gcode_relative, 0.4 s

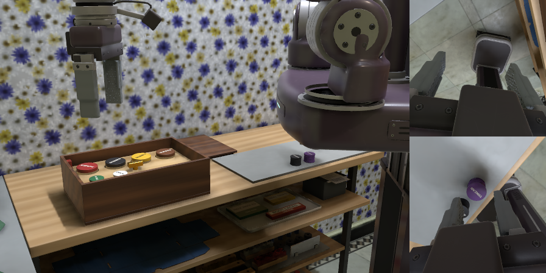R 27 -448 78, 0 0 -100, -99 12 0, 48. L 441 215 339, 0 0 -100, 0 -100 0, 94. Camera 176 853 484, 14 -95 -29, -99 -15 -1

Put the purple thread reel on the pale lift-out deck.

T1 G91 G1 X0.7 Y-0.7 Z-39.1 A0.2 B0.0 C0.0 S48.5
T2 G91 G1 X-0.2 Y-0.3 Z0.1
